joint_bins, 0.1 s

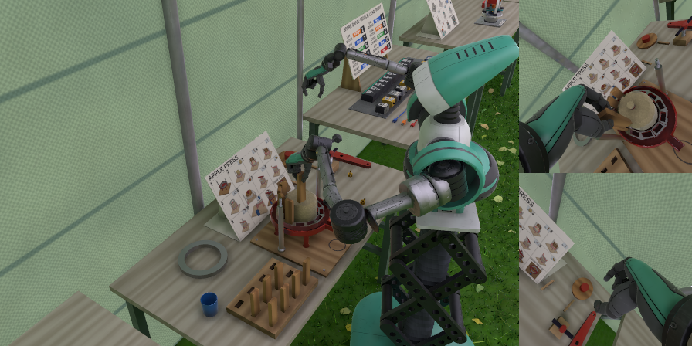R joints 39 86 -22 89 80 -68 10, 491 -535 393, 0 0 -100, 99 -14 0, 27, tips 16 18 124, 15 77 125, 6 43 74, -10 40 66, -21 39 59. L joints 74 32 -73 109 56 -70 35, 464 -31 303, 0 0 -100, -77 64 0, 9, tips 15 -35 125, 23 -59 125, 6 -59 126, -10 -43 56, -22 -42 51. Torso joints 331. Base. Camera 257 1374 1309, 21 -80 -57, -97 -22 -4

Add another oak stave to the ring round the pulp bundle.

128 128 128 128 128 128 128 72 128 128 128 128 128 128 128 128 128 128 128 128 128 128 128 133 115 130 113 134 128 119 0 128 128 128 128 128 128 128 128 128 128 128 128 128 128 128 128 128 128 128
